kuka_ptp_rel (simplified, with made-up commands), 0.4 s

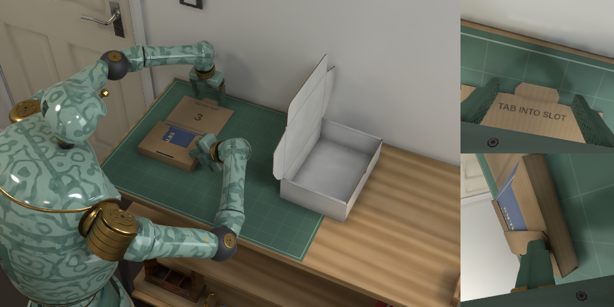R joints 66 17 -52 85 122 -88 60, 510 54 864, -23 80 -56, 16 -54 -83, 0. L joints 107 20 -110 41 126 -88 75, 716 266 845, 13 7 -99, 48 -88 1, 92. Torso joints 211. Base. Camera -150 -1126 2269, 39 57 -72, 81 -58 -2

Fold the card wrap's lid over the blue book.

L: PTP_REL {A1 -0.79, A2 -0.70, A3 0.21, A4 -1.56, A5 -0.16, A6 0.28, A7 -0.73}
L: GRIP(71.6)
